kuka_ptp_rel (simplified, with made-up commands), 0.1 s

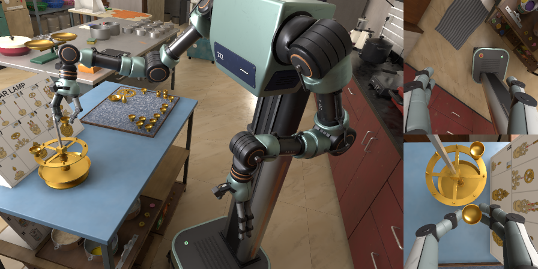R joints 29 23 74 37 -93 34, 599 -342 969, 21 27 -94, 80 -60 0, 27, tips 0 -22 145, 12 22 147, -12 23 147. L joints -40 -1 140 -1 -100 89, 203 237 912, 0 0 -100, -1 -100 0, 126, tips 0 75 145, 12 -74 147, -12 -74 147. Torso joints 836. Base. Camera 571 646 1526, -41 -73 -55, -90 43 10

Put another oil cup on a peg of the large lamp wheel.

R: PTP_REL {A1 1.25, A2 -1.52, A3 -2.29, A4 -1.75, A5 1.24, A6 0.17}
R: GRIP(12.3)
L: PTP_REL {A1 -0.03, A2 -0.09, A3 0.04, A4 -0.08, A5 0.00, A6 -0.07}
